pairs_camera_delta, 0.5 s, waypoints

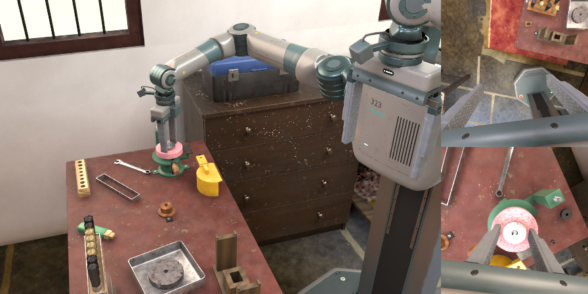R -183 -9 1659, 1 85 53, 40 -49 78, 57. L 273 8 794, 1 85 52, -61 -41 68, 128. Base. Camera 972, -1 -85 -52

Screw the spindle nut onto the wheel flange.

R: position x=+10 y=-33 z=-9 rotation rx=-0.1 ry=-0.3 rz=-0.1 grip=-27 | L: position x=+0 y=+0 z=+0 rotation rx=+0.0 ry=+0.0 rz=+0.1 | base forward=+1 left=+0 turn_left=+0.0
